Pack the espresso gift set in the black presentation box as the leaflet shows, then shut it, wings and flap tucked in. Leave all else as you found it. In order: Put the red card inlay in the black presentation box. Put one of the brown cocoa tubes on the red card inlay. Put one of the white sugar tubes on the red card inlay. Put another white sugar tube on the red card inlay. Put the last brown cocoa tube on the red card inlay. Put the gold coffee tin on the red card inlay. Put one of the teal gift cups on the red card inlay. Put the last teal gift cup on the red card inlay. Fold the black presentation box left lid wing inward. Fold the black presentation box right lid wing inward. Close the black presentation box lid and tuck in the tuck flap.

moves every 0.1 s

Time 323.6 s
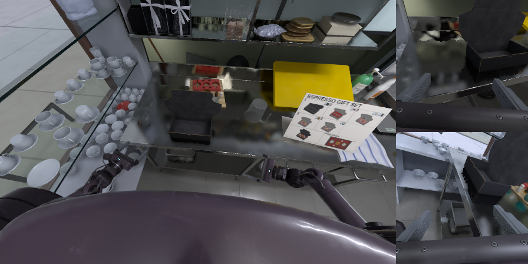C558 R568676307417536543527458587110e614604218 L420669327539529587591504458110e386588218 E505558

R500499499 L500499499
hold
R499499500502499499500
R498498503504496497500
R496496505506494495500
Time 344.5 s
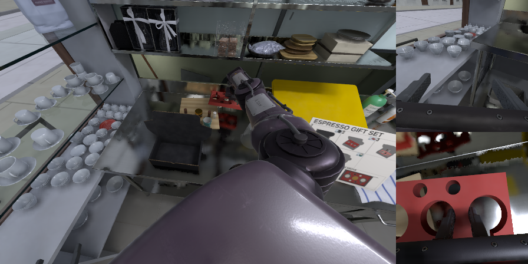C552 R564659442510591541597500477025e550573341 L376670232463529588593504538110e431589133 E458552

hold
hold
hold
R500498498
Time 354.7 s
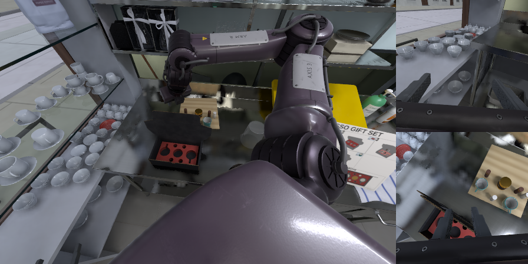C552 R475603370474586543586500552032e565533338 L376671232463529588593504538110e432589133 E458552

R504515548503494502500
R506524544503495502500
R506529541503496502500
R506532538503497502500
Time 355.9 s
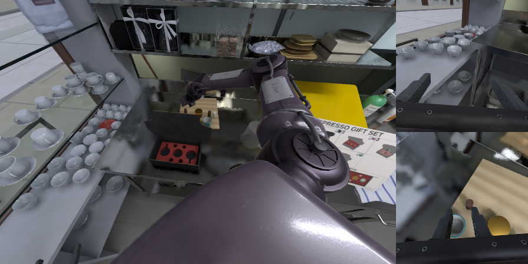C552 R481650419465579551582500557032e558555342 L376670232463529588592504538110e432589133 E458552

R503541523503503502500
R501535517
R499524509501502501500
R498513503
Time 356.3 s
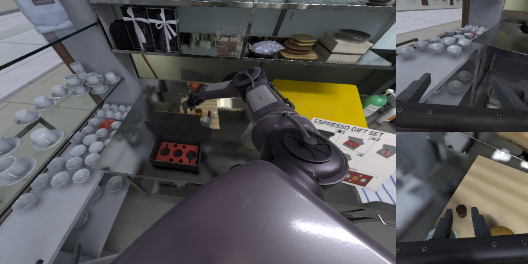C552 R482663426466577553584500554032e549565343 L376670232463529588592504538110e432589133 E458552

hold
hold
hold
hold
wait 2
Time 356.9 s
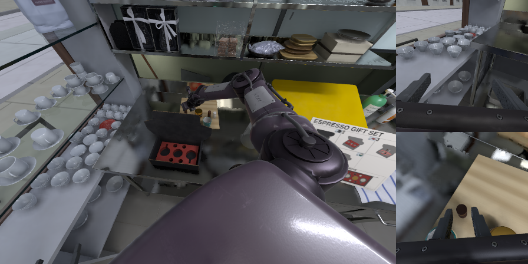C552 R481664426466577554584500554032e547566343 L376670232463529588593504538110e432589133 E458552

R500500498
hold
R500499498
hold
hold
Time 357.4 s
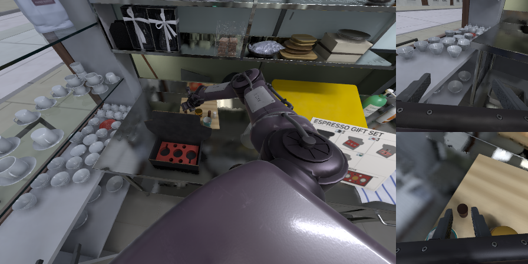C552 R481664426466577554584500554032e547566343 L376670232463529588592504538110e432589133 E458552

R500505502500500500514
R498511505
R497516506501500501500
R496518507
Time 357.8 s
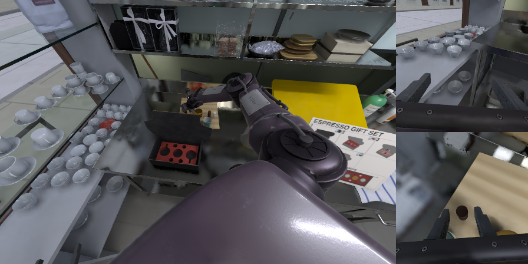C552 R480668428465577554584500554046e543571342 L376670232463529588592504538110e432589133 E458552

R497515506
R498510503
R500505500
hold
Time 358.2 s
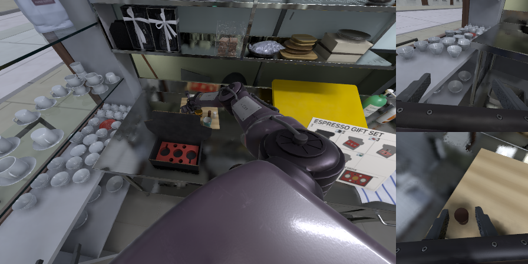C552 R479674430465576554584500554046e537576340 L376670232463529588592504538110e432589133 E458552

hold
hold
hold
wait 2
R501498499
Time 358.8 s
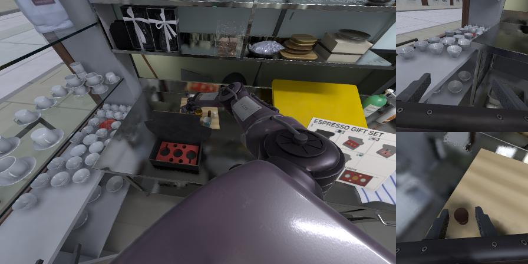C552 R479674430465576554584500554046e537576340 L376670232463529588593504538110e432589133 E458552

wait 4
R501499499500500500470
hold
hold
hold
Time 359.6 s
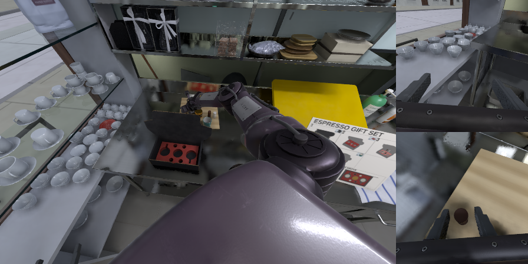C552 R479674430465576554584500554037e537576340 L376670232463529588593504538110e432589133 E458552

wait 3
R501499499500500500491
hold
hold
R501492499
